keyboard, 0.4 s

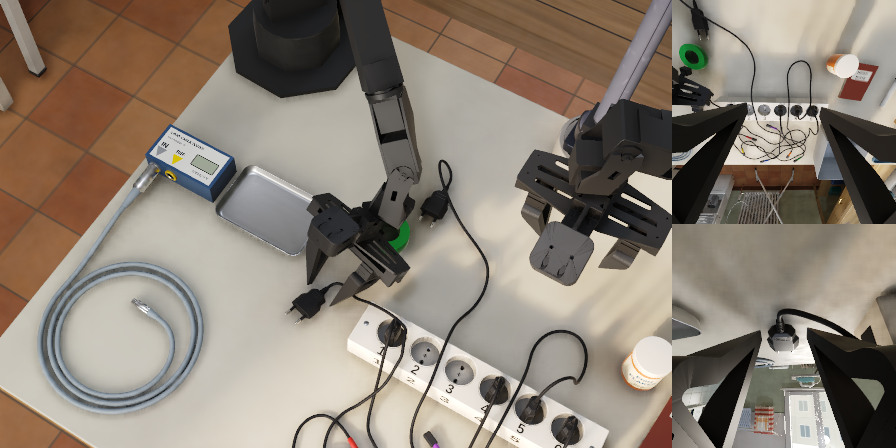R -17 1107 476, -50 73 -46, 69 1 -72, 41. L 251 870 423, 0 100 -5, 84 -3 -54, 66. Camera 1128, 0 89 46, 100 0 0

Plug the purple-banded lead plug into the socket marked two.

R> a1 f3 s2
